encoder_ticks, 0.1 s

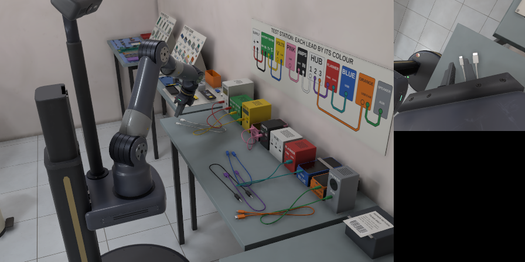R joints -42 40 76 27 68 -104, 363 402 861, -30 29 -91, 71 70 0, 23. Torso joints 385. Base. Camera -89 -1303 1638, 27 85 -45, 95 -32 -4
1568,2501,2917,2355,2818,867,23,385,0,0,2048

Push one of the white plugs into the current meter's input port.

1568,2503,2918,2355,2813,868,23,385,0,0,2048
